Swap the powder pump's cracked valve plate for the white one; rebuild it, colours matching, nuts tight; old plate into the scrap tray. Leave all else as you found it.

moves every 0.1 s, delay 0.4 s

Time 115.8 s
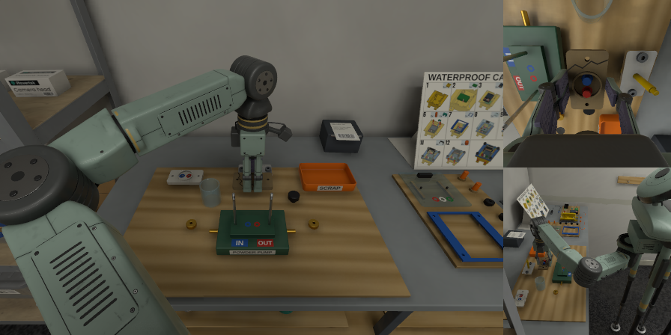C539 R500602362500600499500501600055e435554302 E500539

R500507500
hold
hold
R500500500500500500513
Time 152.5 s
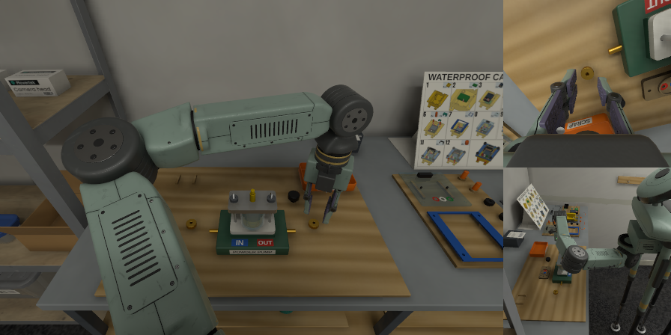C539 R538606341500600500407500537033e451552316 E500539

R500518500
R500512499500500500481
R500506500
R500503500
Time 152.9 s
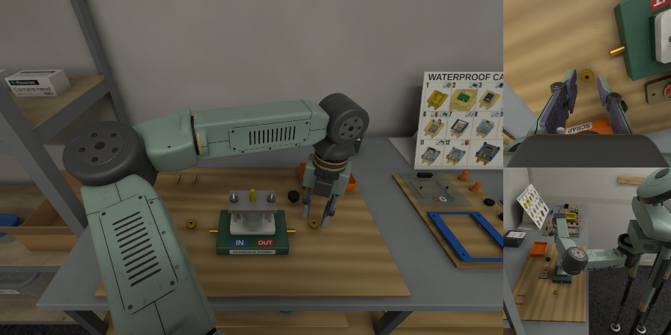C539 R537611341500600500407500537033e451554316 E500539

hold
hold
hold
hold
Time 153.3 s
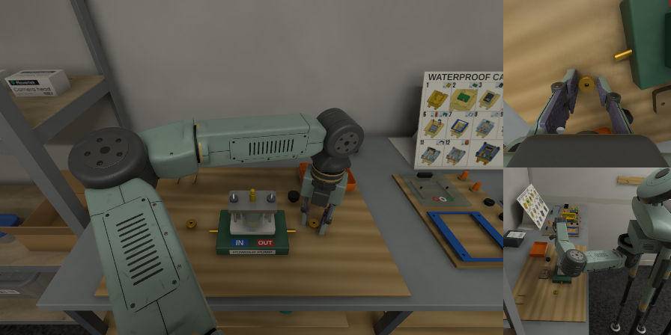C539 R537617341500600500407500537029e451557317 E500539

R500490500500495500500
R499479500500488500500
R494465499500474500500
R488455497500460500500e494478486
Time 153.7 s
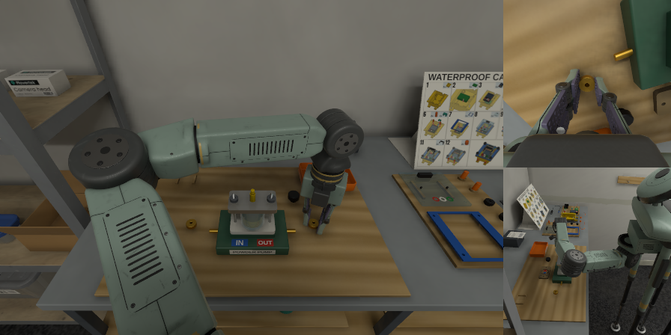C539 R537617341500600500407500537023e450557317 E500539

R480451495500451500500e488481482
R474454494500449500500e484481477
R467458493500448500500e481485474
R463461492499449501500e480483469
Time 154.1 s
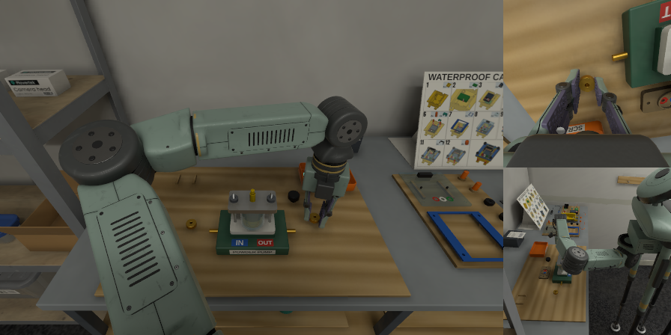C539 R536609341500600500402500518022e450551314 E500539

R462467492499452501500e480489471
R465473492499457500500e481493473
R474487494499468500500e485495478
R483499497500479501500
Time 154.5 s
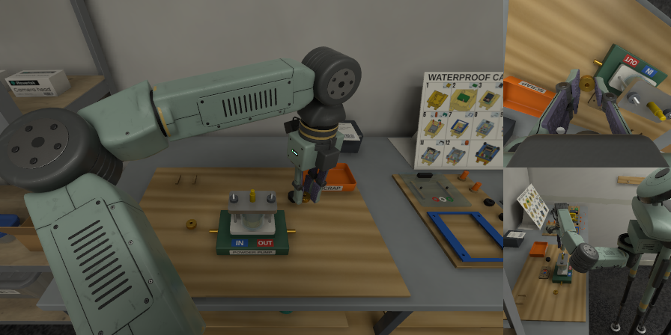C539 R526589339500600501415501447022e443544304 E500539

R492504499500489501500
hold
hold
hold
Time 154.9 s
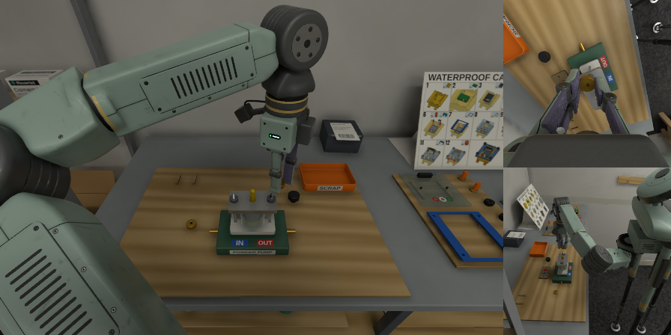C539 R512578335500600500462500408022e435540293 E500539

R500505500
R500509500
R500510500
R500508500
R500508500
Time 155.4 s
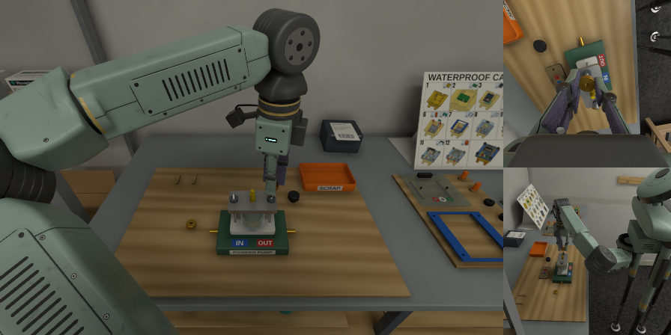C539 R510579335500600500471500404022e434539290 E500539

R500508500
R500505500
hold
hold
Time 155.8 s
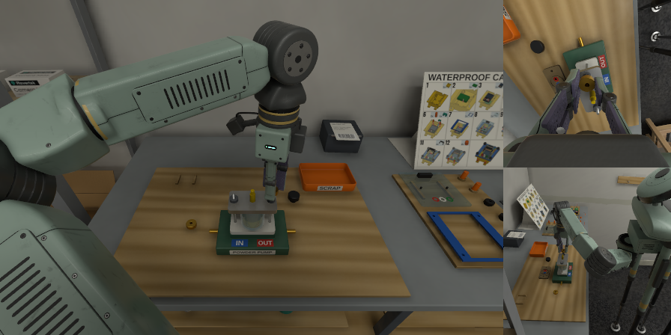C539 R510583335500600500471500404022e433540291 E500539

R500501500500525500500
R500501500500549500500e497529518
R500501500500558500500e498526516
R500501500499561500500e498516509
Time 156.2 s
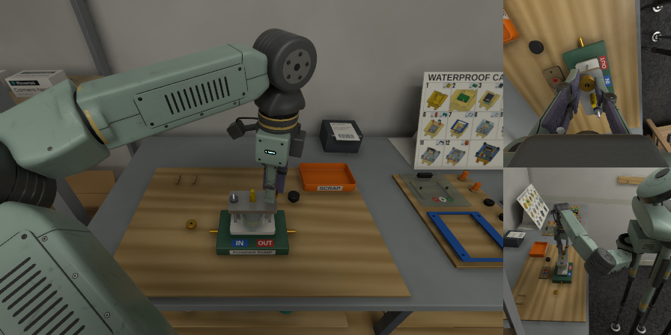C539 R510585335500600500471500404022e433541291 E500539

R500501500500560500500e500504502
R500501500500561500500e500500500
R500501500500560500500e500503502
R500501500500560500500e500503502
